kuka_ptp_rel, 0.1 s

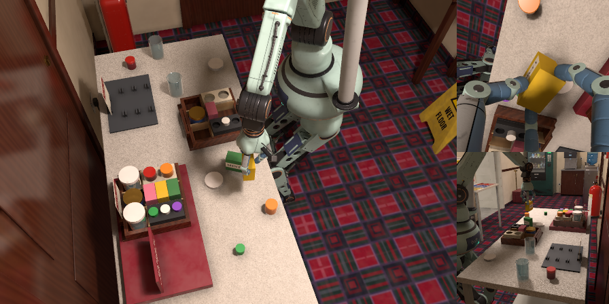R joints -53 23 102 -7 49 66, 280 398 167, 0 4 -100, 99 -14 -1, 45, tips 0 -14 144, 35 17 146, -35 17 146. Torso joints 255. Base. Camera 502 1058 1260, -12 -54 -83, -97 23 0

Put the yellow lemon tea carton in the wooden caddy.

PTP_REL {A1 2.66, A2 -2.86, A3 4.09, A4 0.45, A5 -1.68, A6 -3.70}
GRIP(30.5)
